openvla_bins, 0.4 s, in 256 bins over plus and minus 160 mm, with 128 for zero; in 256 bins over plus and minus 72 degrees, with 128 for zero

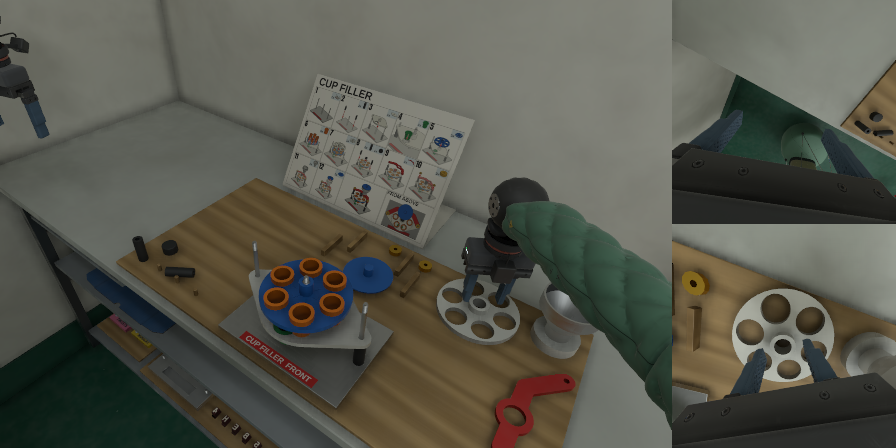R 277 133 804, -5 78 62, 100 8 -2, 52. L -640 -198 863, -4 78 62, 94 24 -24, 110. Base. Camera 647, 4 -78 -62

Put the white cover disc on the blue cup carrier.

127 130 129 128 128 128 120 128 128 128 128 128 128 255 128 128 128
